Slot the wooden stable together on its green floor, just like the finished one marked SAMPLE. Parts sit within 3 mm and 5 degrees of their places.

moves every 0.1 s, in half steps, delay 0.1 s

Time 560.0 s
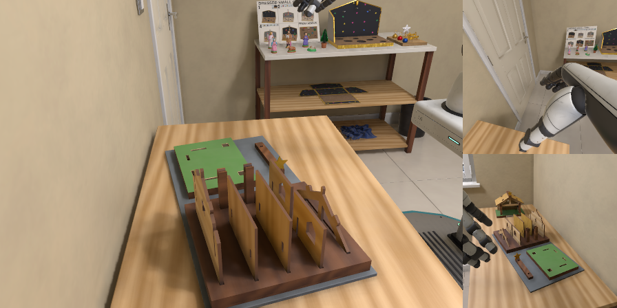C529 R556534553434575500497498600136t521485675i530648677m506649678r482650673l460647646e703476501

hold
B503496500
B512486500
B522475500
B529467500
B530466500
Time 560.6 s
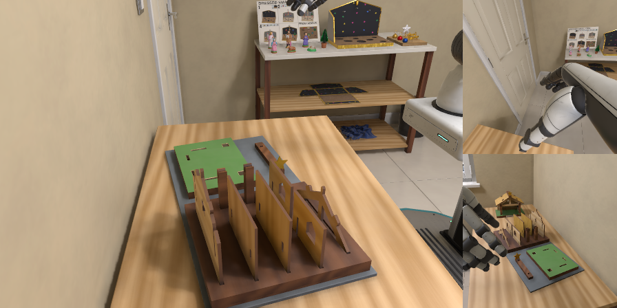C529 R549534560434575500497497600136t521484675i530648677m506649678r482650673l460647646e698476506

B524473500
B514484501
hold
hold
hold
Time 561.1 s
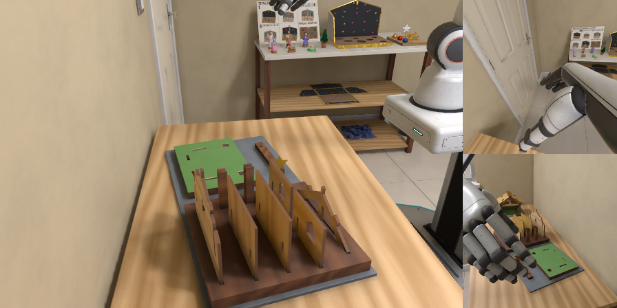C529 R539534569434575499496498600136t521484675i530648677m506649678r482650673l460647646e686476516

hold
hold
R497502491t500505501i500495501m500494500r500495500l500496502
R493504478500498500500t500511501i500489501m500489500r500489500l500492504
R488510460501494498500t500511501i500487501m500488500r500488500
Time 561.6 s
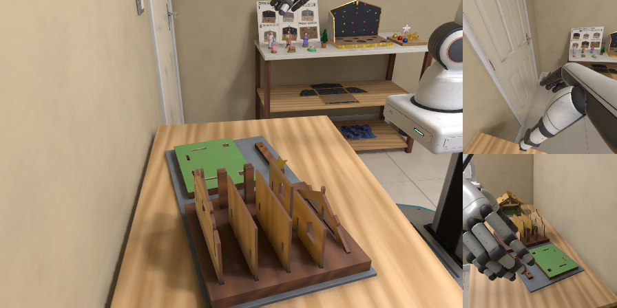C529 R539534567434575499496498600136t521488676i530645678m506646678r482646673l460644647e686476516

R484516445503488495500t500512500i500489500m500488500r500488500
R477520431503482492500t500512500i500489500m500488500r500488500l501497502
R474522419504478491500t500512500i500490500m500488500r500488500l501496502
R472522410505474489500t500512500i500489500m500488500r500488500
R470524406504472488500t500512500i500489500m500488500r500488500l500494503
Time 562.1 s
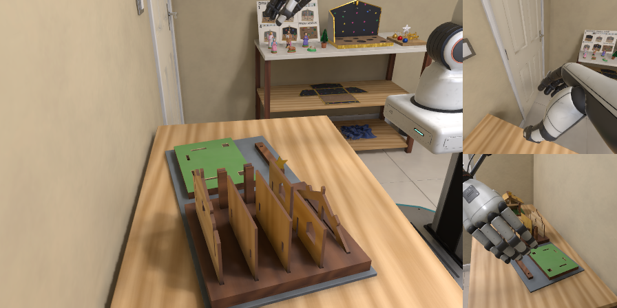C529 R533539548440580493482494598096t521508677i530625678m506625678r482626673l461636651e683475521

R467526407502470487500t500510500i500489500m500488500r500488500l500493503
R468526405502468487500t500510500i500489500m500488500r500488500l500491503
R470524406504470488500t500509500i500488500m500488500r500488500l500489501
R469526403504470488500t500509500i500488500m500488500r500488500l500488500
R469524408501470488500t500509500i500487500m500488500r500488500l500489500
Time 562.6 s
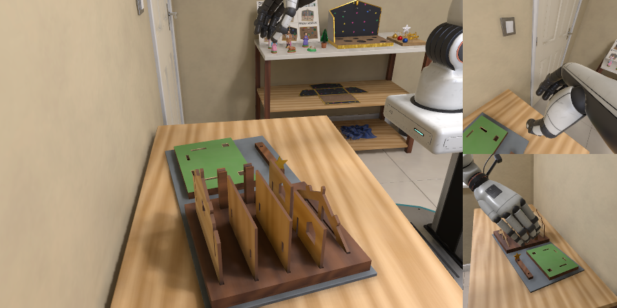C529 R525547521454587483456494589061t521524677i530606678m506606678r482606673l461621655e673473523

R469524408501468488500t500509500i500487500m500488500r500488500l500488500
R469524408500470490500t500509500i500493500m500495500r500495500l500487500
R468526405500470490500t500510500i500496500m500496500r500496500l500488500
R470526406501470491500t500501499i500497499l500488500
R470524406500470493500t500505498i500495498m500496499
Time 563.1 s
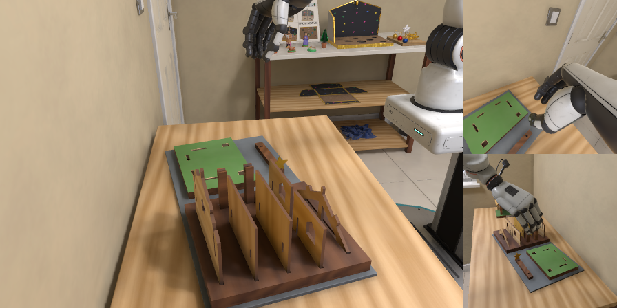C529 R517555495470592475432498574033t521538677i530592678m506593678r482593673l461602655e658472520

R469524408498470492500t500503500i500500499m500499500l500498500
R467524407498468492500t500504500i500499500m500499500l500499500
R468524405499468494500t500507499i500497500m500499500
R469524408498470496500t500500501i500501501m500501500
R470524406497470498500t500501500i500501500m500500499
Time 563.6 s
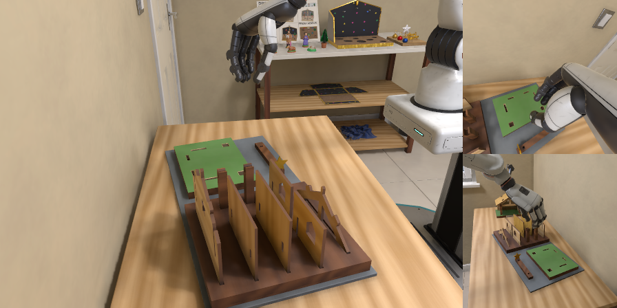C529 R509562468486594470414503551024t522544675i530588677m506590678r482592673l461596655e642474513

R471524409498470499500t500497501i500503501m500501500
R468524405498470499500
R469524408498470499500
R470524406498468499500
R471522409498470499500
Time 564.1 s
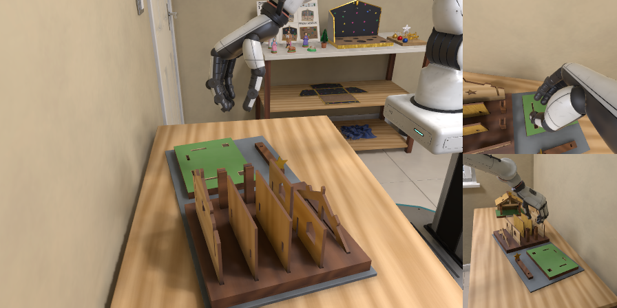C529 R501570441499595469403506524028t522542676i530591678m506591678r482592673l461596655e626481504

R472520417497474501500
R475518427497476501500
R478514441497482501500
R483510454497488501500
R490504469496492502500
